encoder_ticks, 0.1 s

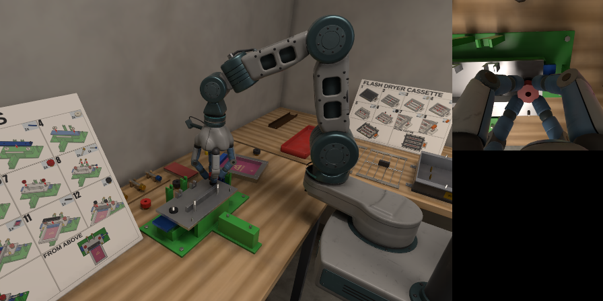R joints 10 -31 6 120 0 55 159, 516 91 108, 0 0 -100, -73 -69 0, 24, tips 0 -21 158, 22 0 157, 0 23 157, -22 0 157. Torso joints 586. Base. Camera 78 683 551, 50 -75 -44, -82 -57 5
2157,1692,2111,3409,2044,2673,3854,24,0,-21,158,22,0,157,0,23,157,-22,0,157,586,0,0,2048

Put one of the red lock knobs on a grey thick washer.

2157,1692,2110,3410,2047,2673,3851,10,0,-7,152,2,1,146,0,2,146,-2,1,147,586,0,0,2048
